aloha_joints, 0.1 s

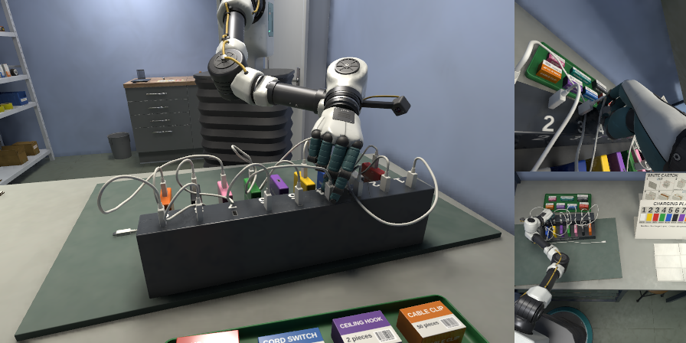R joints 6 53 69 -4 -78 76, 326 -750 130, -18 -33 -93, 9 -94 32, 0, tips 3 54 115, 16 70 126, 7 46 62, -10 43 56, -22 42 51. Torso joints 423. Base. Camera 320 -1195 347, -24 89 -39, 97 25 -2
[0.110, 0.925, 1.212, -0.076, -1.358, 1.322, 0.00, 0.003, 0.054, 0.115, 0.016, 0.070, 0.126, 0.007, 0.046, 0.062, -0.010, 0.043, 0.056, -0.022, 0.042, 0.051, 0.423, 0.000, 0.000, 0.000]

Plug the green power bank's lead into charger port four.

[0.113, 0.914, 1.192, -0.064, -1.345, 1.316, 0.00, 0.019, 0.073, 0.104, 0.024, 0.022, 0.102, 0.007, 0.045, 0.062, -0.010, 0.043, 0.056, -0.021, 0.042, 0.051, 0.423, 0.000, 0.000, 0.000]
